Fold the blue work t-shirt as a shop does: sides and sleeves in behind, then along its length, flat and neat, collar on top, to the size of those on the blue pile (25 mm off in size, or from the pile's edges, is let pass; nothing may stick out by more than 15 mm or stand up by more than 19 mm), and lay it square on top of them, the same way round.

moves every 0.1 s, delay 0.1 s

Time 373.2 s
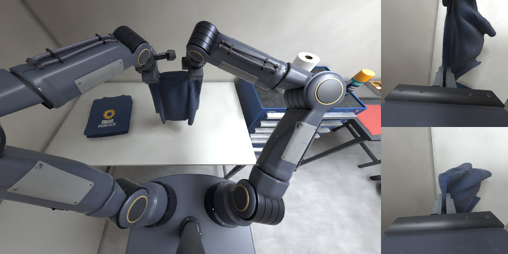C557 R501588376488578561508562422008e579560312 L465588372503578563508563422006e426535267 E500557

R506499499501507500500 L505499508501506501500
R505499499501506500500 L505498507501505501500
R504499500501505500500 L504499506501505500500
R504499500501504500500 L504499505501504500500
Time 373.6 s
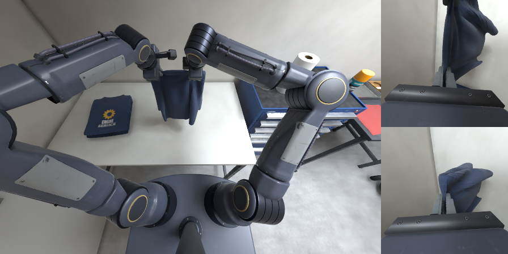C557 R503588376494577564500564423008e578558311 L467588376507577563500564423006e427535270 E500557

L502499503501503500500
hold
hold
R500499498
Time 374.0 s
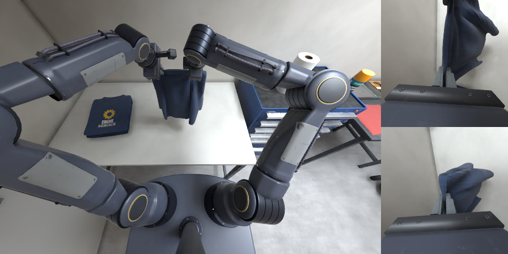C557 R504588376496576564497564423008e578558311 L468588378510576564496564423006e427535271 E500557

hold
hold
L501499498
hold
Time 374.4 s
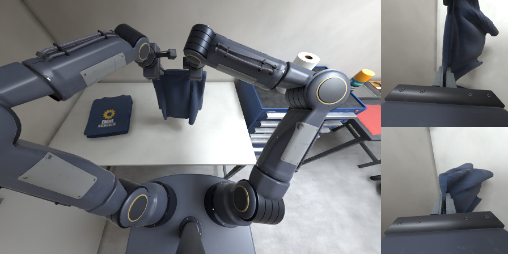C557 R504588376496576564497564423008e578558311 L468588378510576564497564423006e427535271 E500557

L501499498
hold
hold
R499499498
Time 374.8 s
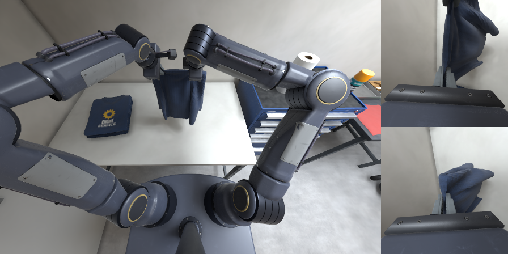C557 R504588376496576564497564423008e578558311 L469588378510576564497564423006e427535271 E500557

hold
hold
R501499499
hold
hold
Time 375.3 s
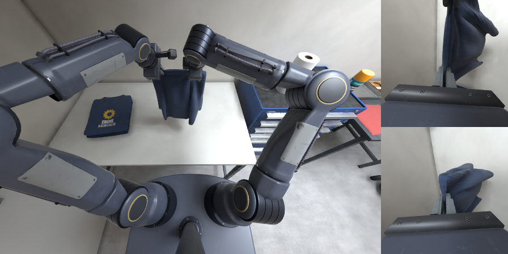C557 R504588376496577564497564423008e578558311 L469588378510576564497564423006e427535271 E500557

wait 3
B501503501
B502510505
B505520510
B507531514
